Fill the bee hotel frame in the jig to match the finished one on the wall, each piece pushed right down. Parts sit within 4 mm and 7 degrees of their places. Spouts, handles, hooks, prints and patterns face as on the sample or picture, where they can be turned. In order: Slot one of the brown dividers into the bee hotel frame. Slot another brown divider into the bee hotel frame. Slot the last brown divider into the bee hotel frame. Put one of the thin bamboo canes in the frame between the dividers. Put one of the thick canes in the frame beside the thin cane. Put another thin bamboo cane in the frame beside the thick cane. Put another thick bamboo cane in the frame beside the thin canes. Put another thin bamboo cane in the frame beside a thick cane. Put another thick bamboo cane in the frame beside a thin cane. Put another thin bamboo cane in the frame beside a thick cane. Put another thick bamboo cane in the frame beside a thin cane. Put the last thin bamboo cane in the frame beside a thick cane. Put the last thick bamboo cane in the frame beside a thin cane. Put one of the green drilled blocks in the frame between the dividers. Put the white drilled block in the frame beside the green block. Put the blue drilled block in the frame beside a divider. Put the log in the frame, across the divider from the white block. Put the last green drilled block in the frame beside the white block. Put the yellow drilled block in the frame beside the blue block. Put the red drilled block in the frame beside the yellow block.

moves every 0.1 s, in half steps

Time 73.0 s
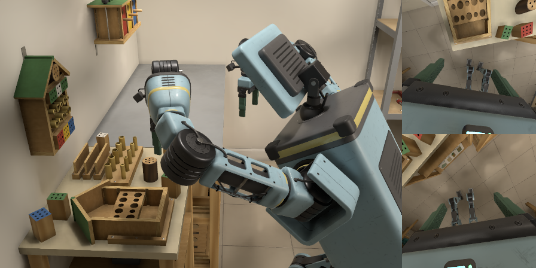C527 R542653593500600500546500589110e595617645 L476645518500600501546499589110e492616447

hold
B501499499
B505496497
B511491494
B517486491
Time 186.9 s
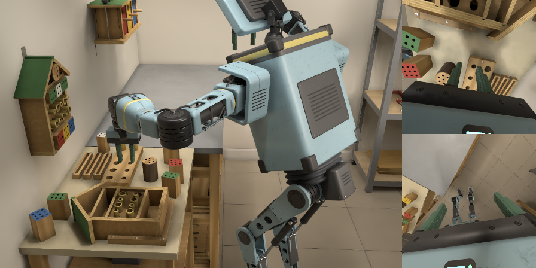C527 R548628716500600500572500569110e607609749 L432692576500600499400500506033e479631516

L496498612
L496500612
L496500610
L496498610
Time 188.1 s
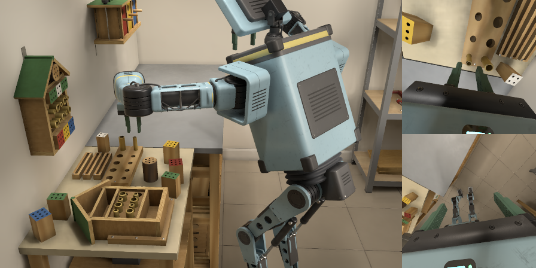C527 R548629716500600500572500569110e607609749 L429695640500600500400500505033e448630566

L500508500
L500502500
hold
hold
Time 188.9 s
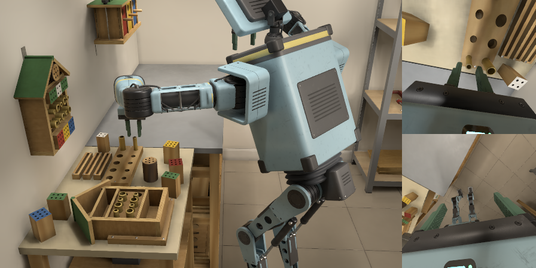C527 R548629716500600500572500569110e607609749 L428699639500600500400500505033e448632566

L501528498
L500518500
L500508500
hold
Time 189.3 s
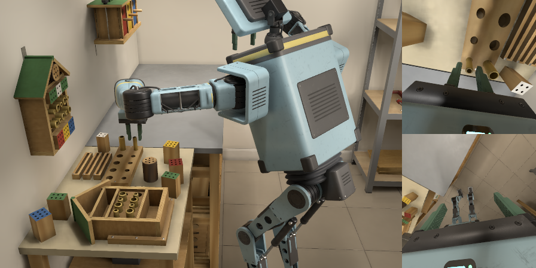C527 R548629716500600500572500569110e607609749 L429703639500600500400500505033e448633566

L500500500500500500467
hold
hold
hold
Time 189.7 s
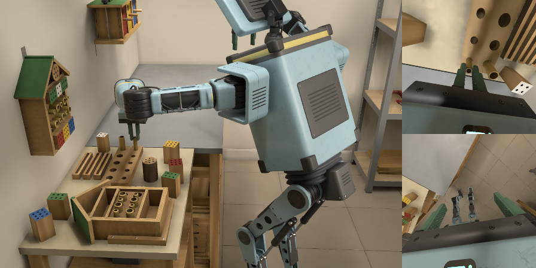C527 R548629716500600500572500569110e607609749 L429703639500600500400500505015e448633566

L500498500
L500488500
L500470500
L498444499
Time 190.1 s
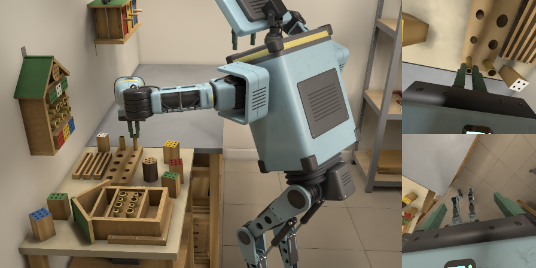C527 R547629716500600500572500569110e607609749 L429699639500600500400500505015e448632566

L499422492e504470483
L502414470
L502418449
L503436426
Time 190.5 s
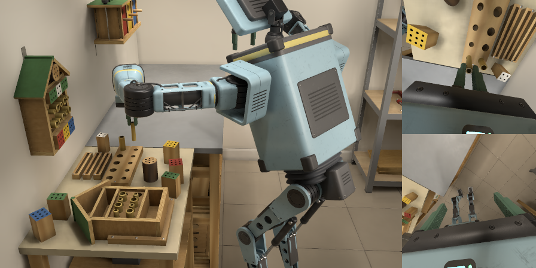C527 R548629716500600500572500569110e608608749 L429681631500600500400500506015e450627559

L501450409501500498500
L504468400
L505478399
L505486396
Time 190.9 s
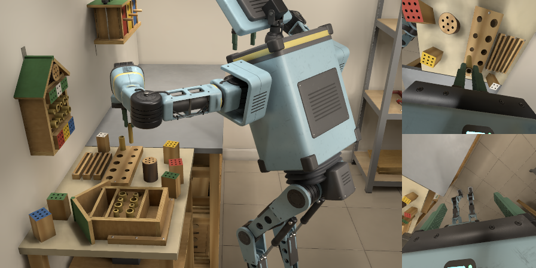C527 R548629716500600500572500569110e608608749 L430675610500600501400500506015e458627540

L505492396
L503496395
L505500396e560520430
L505500396e562522434
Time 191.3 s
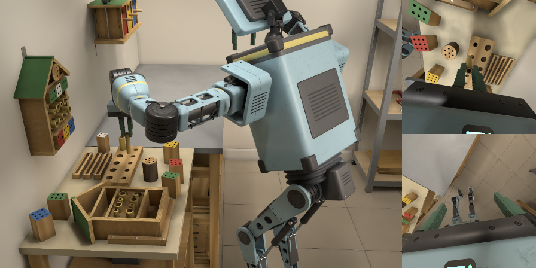C527 R548629716500600500572500569110e608609749 L431674590500600501400500506015e470631524

L505498396e563522441
L505498396e565520445
L506502395e566520454
L505502396e566506459
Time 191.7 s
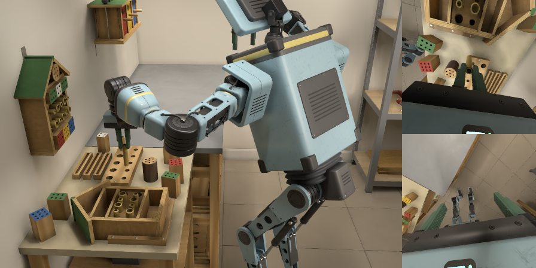C527 R548628716500600500572500569110e608609749 L433674564500600502400500506015e485635512

L503504398e568484461
L505510402e563476467
L504518412
L501526443
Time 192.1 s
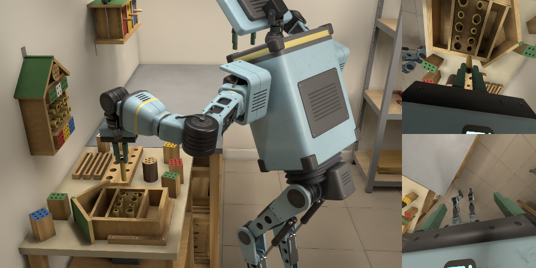C527 R548628716500600500572500569110e608608749 L434676546500600502400500506015e499632505

L501528474
L501516493
L501508498
L500502500
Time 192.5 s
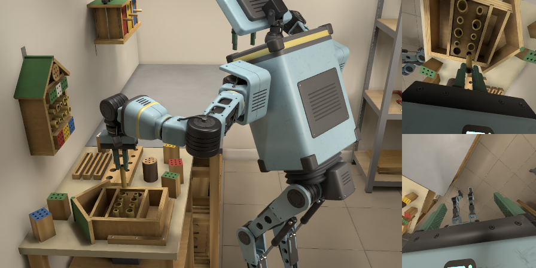C527 R548629716500600500572500569110e608608749 L434680543500600501400500506015e501632504

hold
hold
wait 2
L500512500
L500524497
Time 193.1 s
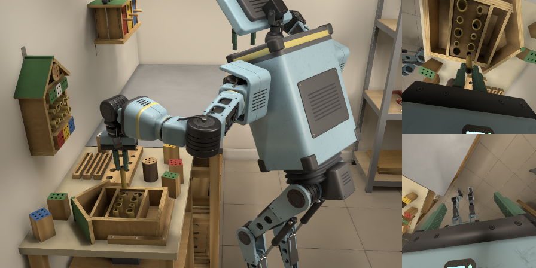C527 R548629716500600500572500569110e608608749 L434681543500600501400500506015e501632505

L500532497
L500536497498498499500e500504500
L501532498e499510502
L500522500e499508502
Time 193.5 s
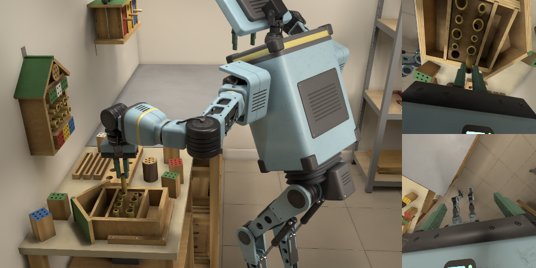C527 R548629716500600500572500569110e608609749 L434689542501600500400501505015e501633505

L500512500e500502500
hold
hold
hold
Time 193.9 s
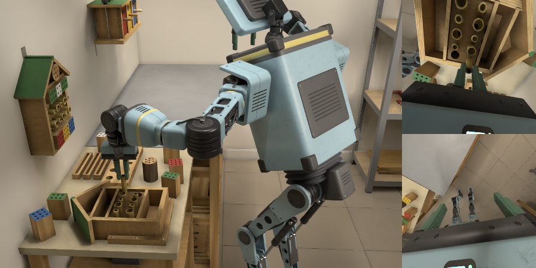C527 R548629716500600500572500569110e608608749 L434690542501600501400501505015e501633505

L500516500
L500532500
L500552500
L500564500e496506502
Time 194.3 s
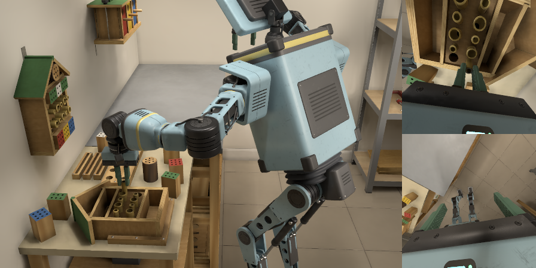C527 R548629716500600500572500569110e608608749 L434697542501600500400501505015e500633505

L501554498e495512503
L501538498e495508503
L500520500
hold
